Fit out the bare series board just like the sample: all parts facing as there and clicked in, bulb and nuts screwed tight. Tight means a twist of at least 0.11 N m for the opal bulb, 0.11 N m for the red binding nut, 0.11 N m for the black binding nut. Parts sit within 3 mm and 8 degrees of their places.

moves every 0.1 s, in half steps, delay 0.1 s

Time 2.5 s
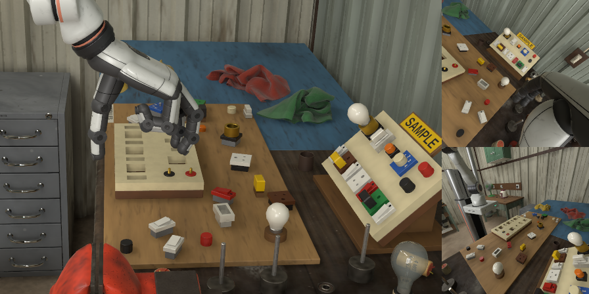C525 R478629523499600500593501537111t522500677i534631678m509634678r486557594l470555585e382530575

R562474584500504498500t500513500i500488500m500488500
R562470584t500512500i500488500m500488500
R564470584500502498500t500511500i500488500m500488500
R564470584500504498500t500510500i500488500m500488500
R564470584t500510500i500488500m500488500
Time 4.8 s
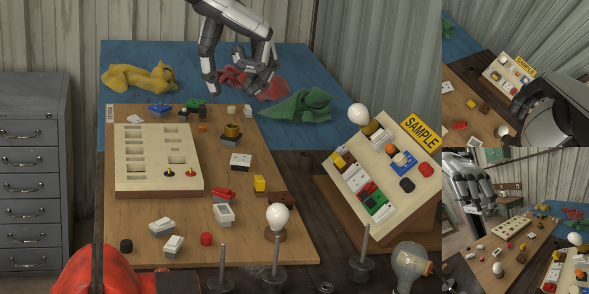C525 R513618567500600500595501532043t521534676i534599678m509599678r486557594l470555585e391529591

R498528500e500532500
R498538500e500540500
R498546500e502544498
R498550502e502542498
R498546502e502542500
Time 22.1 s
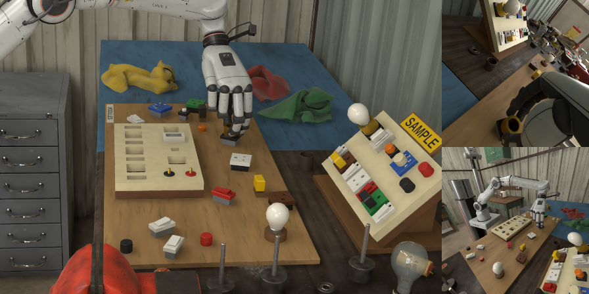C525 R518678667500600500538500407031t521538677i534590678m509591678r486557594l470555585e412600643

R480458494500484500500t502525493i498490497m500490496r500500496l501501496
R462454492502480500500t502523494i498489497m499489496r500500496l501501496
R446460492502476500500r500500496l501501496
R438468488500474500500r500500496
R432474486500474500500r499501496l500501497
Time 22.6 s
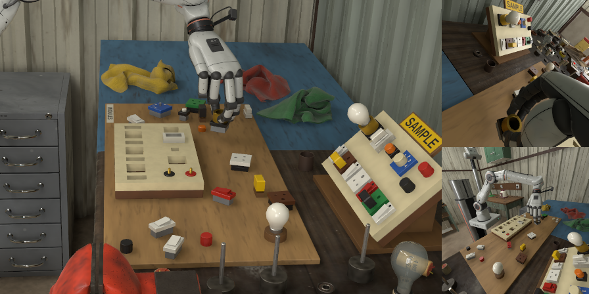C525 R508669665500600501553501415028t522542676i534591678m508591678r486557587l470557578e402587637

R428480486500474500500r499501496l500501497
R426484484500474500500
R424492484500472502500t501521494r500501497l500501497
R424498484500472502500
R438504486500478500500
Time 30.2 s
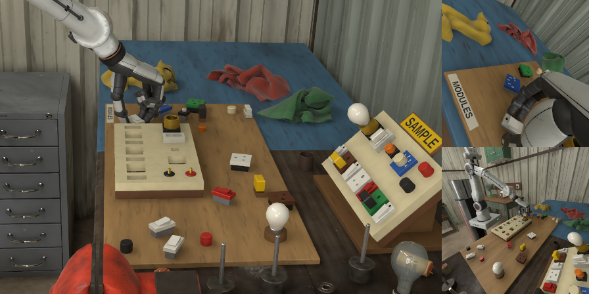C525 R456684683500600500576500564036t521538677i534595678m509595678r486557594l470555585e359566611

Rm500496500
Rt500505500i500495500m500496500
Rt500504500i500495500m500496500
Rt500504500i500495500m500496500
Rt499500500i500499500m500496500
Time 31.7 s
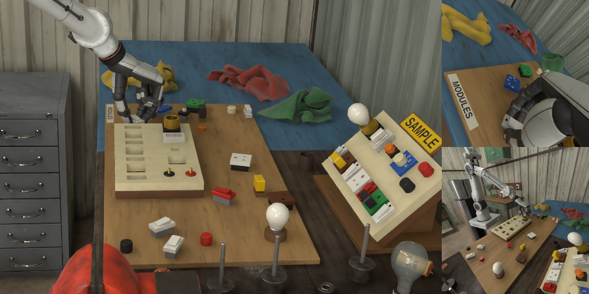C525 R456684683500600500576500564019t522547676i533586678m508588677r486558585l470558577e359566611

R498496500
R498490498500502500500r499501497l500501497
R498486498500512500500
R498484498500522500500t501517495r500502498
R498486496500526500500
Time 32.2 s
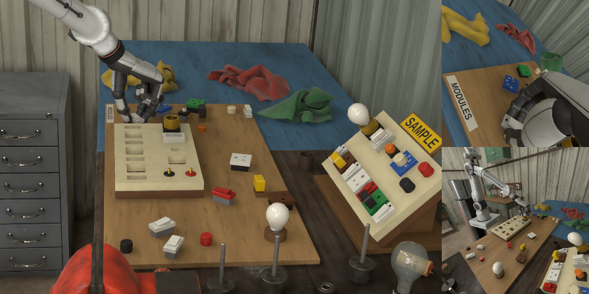C525 R456682683499600500579500561019t522547676i533586678m508588677r486559580l469559573e358566610

R500484494500528500500
R500482492498532500500
R500480490498536500500
R500480488498544500500
R502476484498552500500
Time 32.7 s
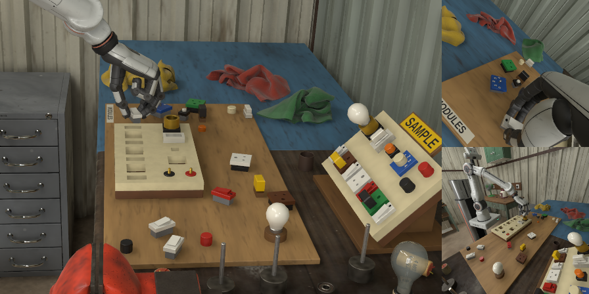C525 R456678681499600501593501536019t521547676i533586678m508588677r486560579l469559572e354566608

R504472480498562500500
R502470472498576500500
R502474466498584500500
R502478462496584500500
R502484460496586502500
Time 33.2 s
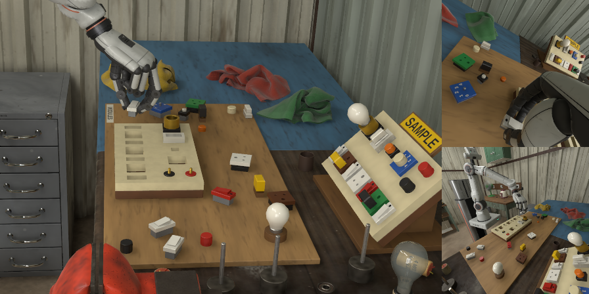C525 R456671675500600502596501474019t521547676i533586678m508588677r486560579l469559572e356566610

R502492458496586502500
R502500458496586502500
R502504458498586504500
R502512464498578504500
R500520470498568504500
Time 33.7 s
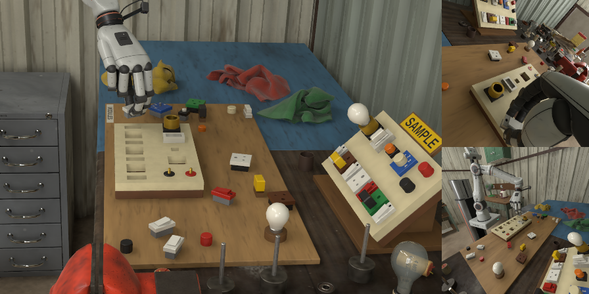C525 R457669664501600502548501412019t521547676i533586678m508588677r486560579l469559572e367568622

R498518482498544502500
R498508492498518502500
hold
hold
R500500498498500502500
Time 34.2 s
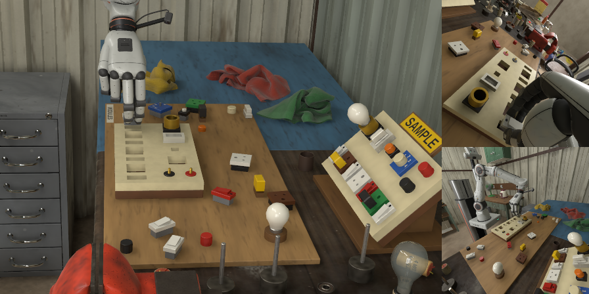C525 R457672660501600501515500401019t521547676i533586678m508588677r486560579l469559572e375571627

R500502500498504500500
R500504500496508500500
R500506500496508500500
R500508500
R500508498
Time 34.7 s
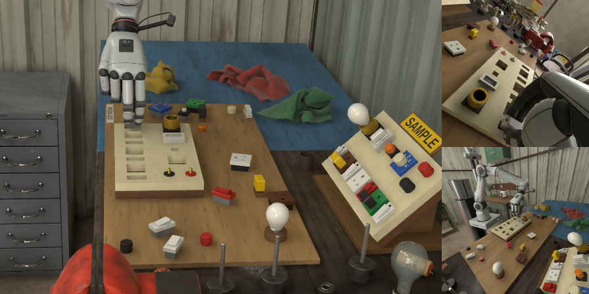C525 R458673660500600498511498401019t521547676i533586678m508588677r486560579l469559572e377573629

R500506498
R498506498
R498506498
R500506496
R500508496
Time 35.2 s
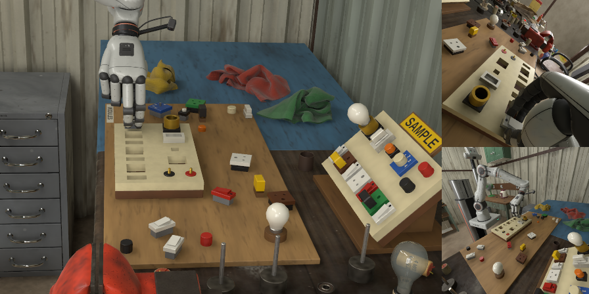C525 R458675660500600498510498401019t521547676i533586678m508588677r486560579l469559572e378573630

hold
hold
hold
Rt501508498i500496499m500497499
Rt500501500i500499500m500499500
Rt500499500i500501500m500501500
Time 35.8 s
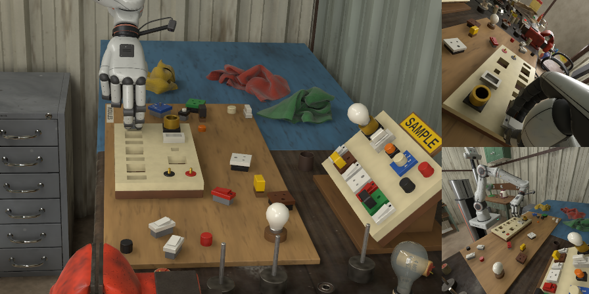C525 R458675660500600498510498401019t521547676i533586678m508587677r486560579l469559572e378573630

Rt500499500i500502500m500502500
Rt500499500i500503500m500503500
Rt500498500i500503500m500503500
Rt500493499i500506500m500505500r500500504l501498504
Ri500507500r500498505l500498504
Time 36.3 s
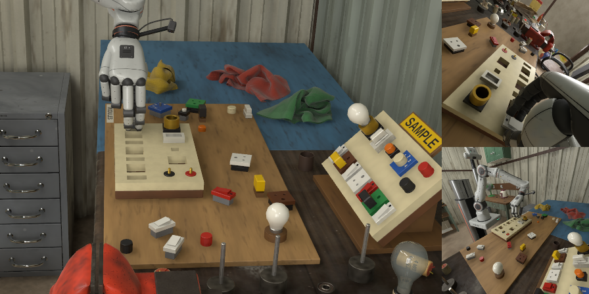C525 R458676660500600498510498401025t521543677i533589678m508591677r486560579l469559572e378573630

Rt500496500m500503501r500498510l501497508
Ri500501500r500498507l500499505
Rr500500505l500500504
Rr500500503l500500502
R498494500500502498500r500500503l501500502
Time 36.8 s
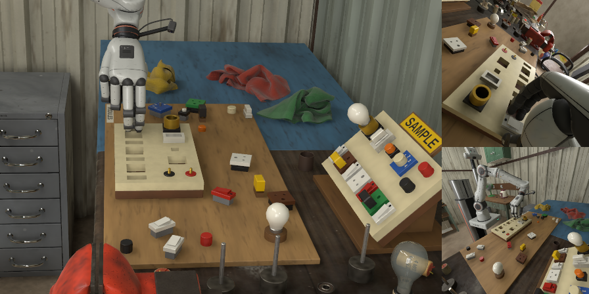C525 R458676660500600498510498401036t521537677i533595678m509595678r486558590l469556581e378573630

R498486500l501500502
R496480500502500496500r500499502l501500502
R492478500504498490500l500499502
R490478502506498484500r500500501
R490478502506500484500
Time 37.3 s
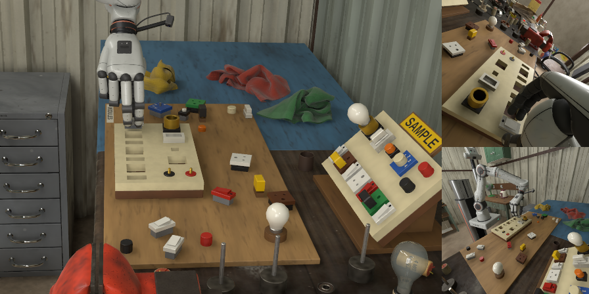C525 R457673661504600499510499401036t521538677i533595678m509595678r486557594l470556584e376572628

R494484500504500490500l501500500
R498492500502500496500
hold
hold
hold
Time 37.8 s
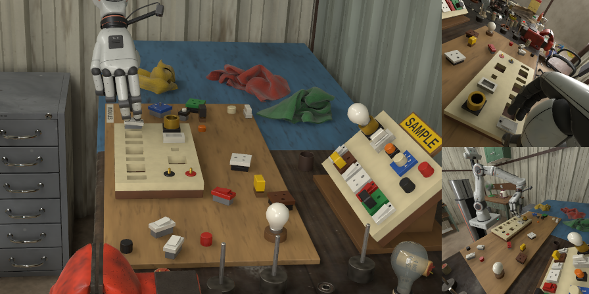C525 R457670662513599502510501401036t521538677i533595678m509595678r486557594l470556584e371570625

Rt501505500i500496500m500495500
R500498496
Rt500505500i500496500m500495500
Rt500504500i500496500m500495500
Rt500504500i500496500m500495500
Rt500504500i500496500m500495500
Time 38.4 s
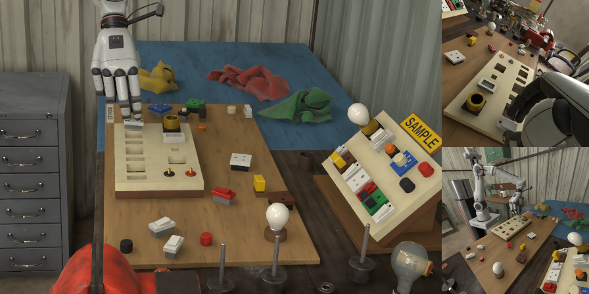C525 R457669661513599502510501401024t521544677i533590678m508589678r486557594l470556584e371570625

Rt500504500i500496500m500495500
Rt500504500i500496500m500495500
Rt500504500i500495500m500495500
Rt500504500i500495500m500495500
Rt500504500i500495500m500495500
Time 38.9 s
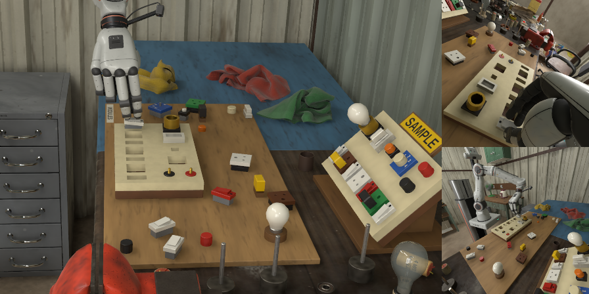C525 R457669661513599502510501401010t522550677i534583678m508580678r486557594l470556584e371570625

Rt500504500i500495500m500495500
Rt500505500i500495500m500496500
Rt500505500i500495500
Rt500505500
Rt500504499i500498499m500498499r500500499
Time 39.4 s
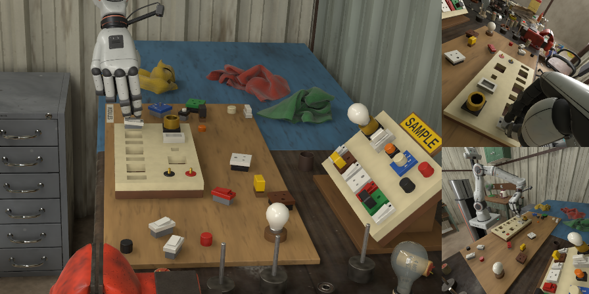C525 R457669661513599502510501401000t522557677i534575678m508574678r486557594l470556584e371570625

Rt500509497i499495498m500495498r500500496l500501497
R498500500t501514494i498492497m500493496r500500496l501500496
R498506500t501516494i498491497m500492496r500500496l501501496
R500514498i498492497r500500496l501501496
R500518498r500500496
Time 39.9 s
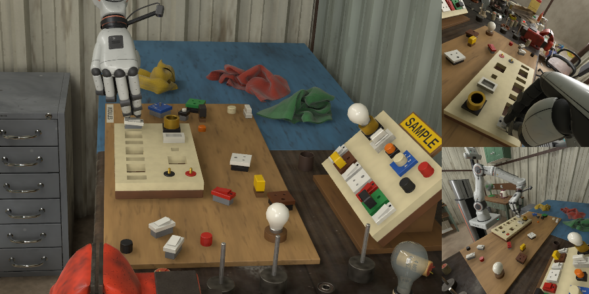C525 R457670661513599502510501401000t522560676i534572678m509572677r486557590l470556581e371570625

R500520498m499494497r500501496l500501497
R500524500r500501496l500501497
R500530500500500500500r499501496l500501497
R500532500r499501496l500501497
Rl500501497
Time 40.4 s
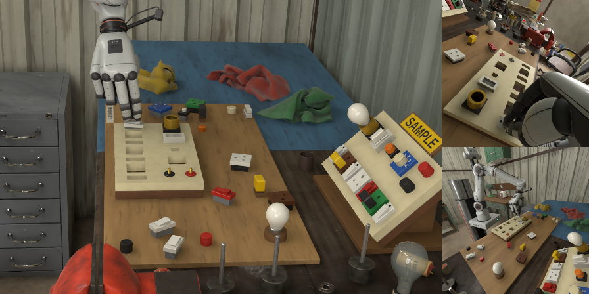C525 R457672661514599502510501400000t522560676i533571677m509571676r486558583l470558575e372570626

Rr500502498l500501498
Rr500502498
hold
R502514502t502512496i499497499m499497498r500501500l500500501
R502492500t501499499i501508501m500508500r500497503l500500504
R506474484500494502500t500483501i502518501m500518501r500498507l502496507
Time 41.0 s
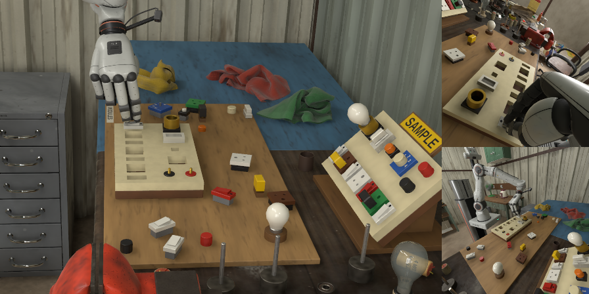C525 R456673661514599502510500400000t521560676i533572677m508572677r486560580l469560573e372570626

R512462456500486502500t499477502i500519501m500515501r500498512l501496510
R518464430500480502500t499481501i499516500m500516501
R526470414498478502500m500509500r500500506l500500505
R528476404496476502500i500503500
R528482398496474502500
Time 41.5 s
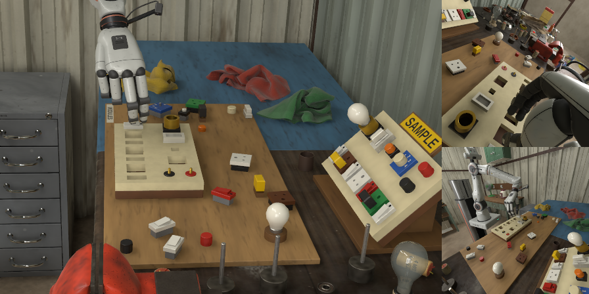C525 R461665646511599503526500403035t521538677i533595678m509595678r486557593l470556584e365567617

R526486394494472502500
R528488390494472500500
R528490392496474500500
R528494394496474500500
R530496392494472500500
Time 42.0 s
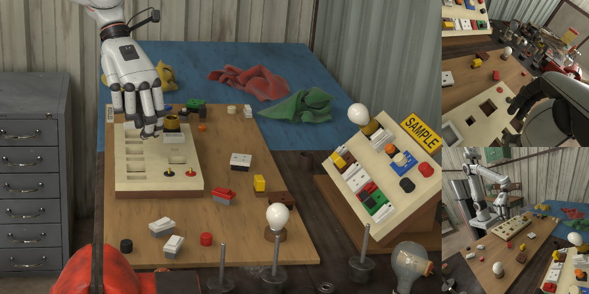C525 R469662617507600503550499414036t521538676i534595678m509595678r486557594l470556585e353566607

R530496392494472500500
R528494394494474500500
R528496394496474498500
R530498394496474498500
R528500392496474500500
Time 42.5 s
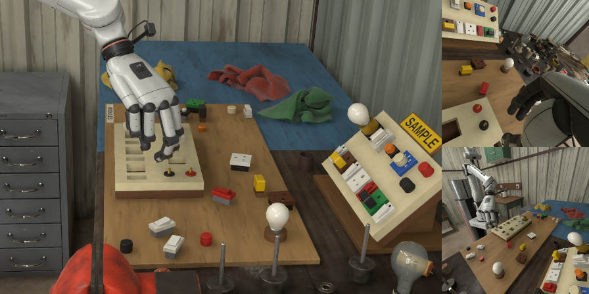C525 R477662588504600503572499430036t521538676i534595678m509595678r486557594l470556585e349566607

R528500392496474500500
R528500396496474498500
R528502398496474498500
R524504402496476500500
R524508404498476500500
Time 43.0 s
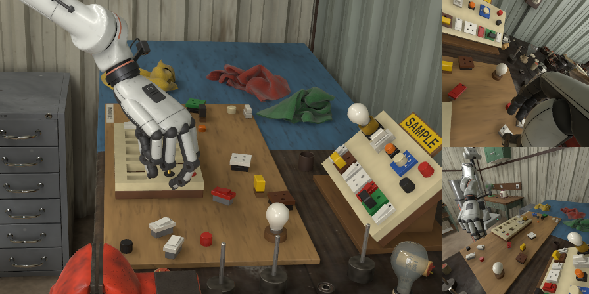C525 R485662560501600501587500451036t521538676i534595678m509595678r486557594l470556585e358566605

R526510406498476500500
R524510410498478500500
R520510426498482500500
R514508448498488498500
R506504476
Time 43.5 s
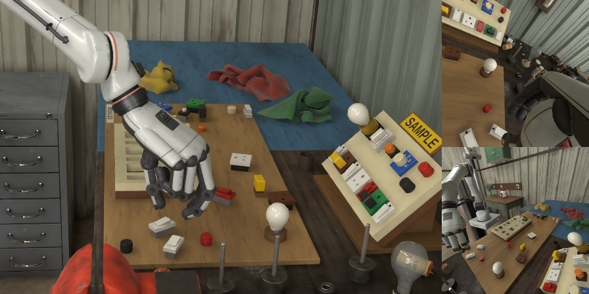C525 R491665537499600500595501470036t521538676i534595678m509595678r486557594l470556585e373569595

R500498496
hold
hold
hold
hold
R500498504
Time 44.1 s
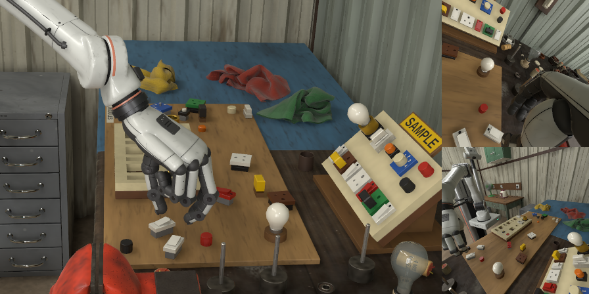C525 R491665535500600500596500471036t521538676i534595678m509595678r486557594l470556585e375570593

hold
hold
hold
R496520506
R494542508
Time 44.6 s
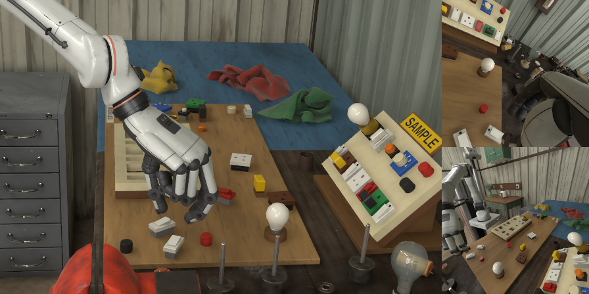C525 R491665536500600500596500471036t521538676i534595678m509595678r486557594l470556585e375570593

R494554510
R496552508
R496546506
R498538502
R498528500
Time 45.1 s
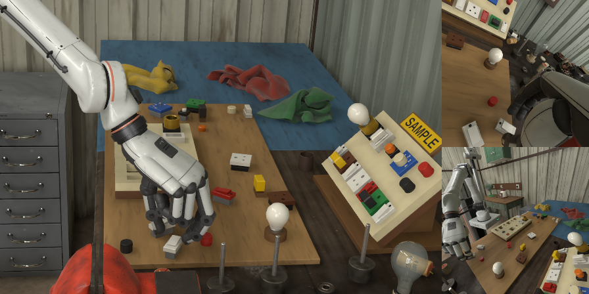C525 R490678538500600500596500471036t521538676i534595678m509595678r486557594l470556585e377571592

R498522500
R498514500
hold
hold
hold
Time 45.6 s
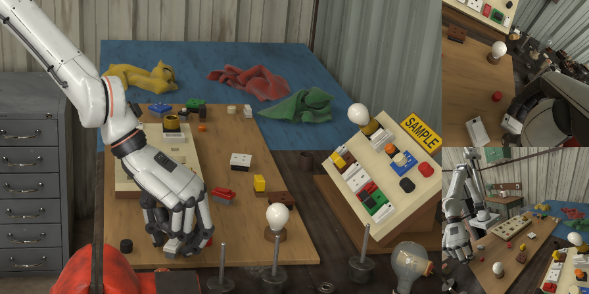C525 R490684537500600500596500471036t521538676i534595678m509595678r486557594l470556585e379572591

hold
Rt500503500i500496500m500498500
R498498502t500506500i500494500m500495500
Ri500494500
Rt500504500i500494500m500495500
Rt500504500i500494500m500495500
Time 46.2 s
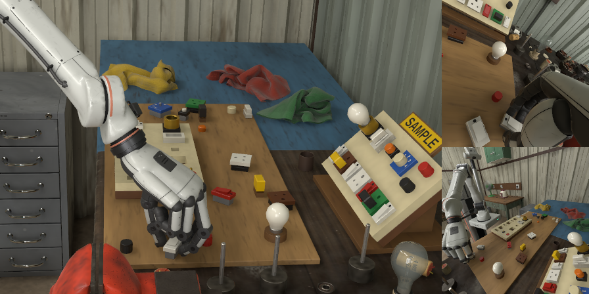C525 R490684538500600500596500471025t521543676i534589678m509591678r486557594l470556585e379572591

Ri500494500m500495500
Rt500499500i500499499m500495500
Rt501505499i499497499m500499499l500500499
Rt501512497i499494498m500497498r500500496l501500497
Rt502519494i498491497m500495497l501500496
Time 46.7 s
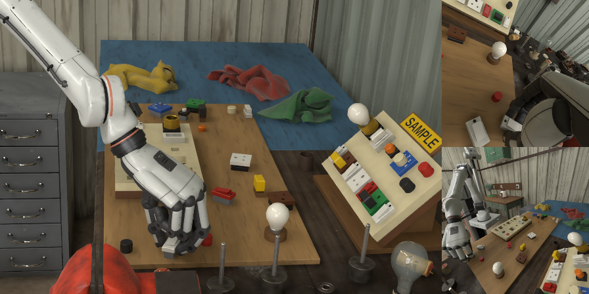C525 R490684538500600500596500471021t521544677i534585678m509587678r486557594l470556584e379572591

Rt502518495m500493497r500500496l501501496
Ri498490497m500492497r500500496l501501496
Rr500500496
R498494500t502517495r500501496l500501497
R498486502r499501496l500501497
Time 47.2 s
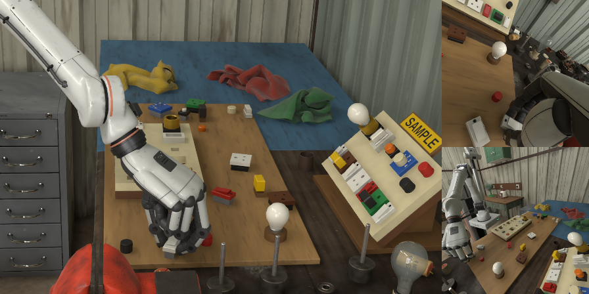C525 R490684538500600500596500471019t521546676i534585678m509586677r486557586l470557578e379572591

R498472504500502500500
R498460512500506500500r499501496l500501497
R494456528500510500500
R488458546500516500500l500501497
R482462558500522502500r500502498
